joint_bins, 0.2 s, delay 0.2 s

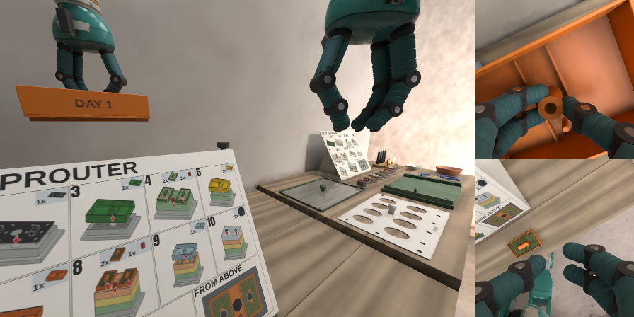R joints 102 59 -60 110 -74 102 -21, 407 -129 323, -1 -1 -100, 12 -99 0, 15, tips 0 -17 146, 12 15 146, -12 15 147. L joints 118 74 -88 87 -74 93 -44, 528 302 365, 12 4 -99, 16 -99 -2, 9, tips 0 13 145, 12 -14 146, -12 -14 146. Torso joints 468. Base. Camera 201 4 313, 98 5 -20, 5 -100 0

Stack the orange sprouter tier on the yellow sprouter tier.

128 128 128 128 128 128 128 30 128 128 128 128 128 128 128 128 128 124 129 127 131 126 124 129 0 128 128 128 128 128 128 128 128 128 128 128 128 128
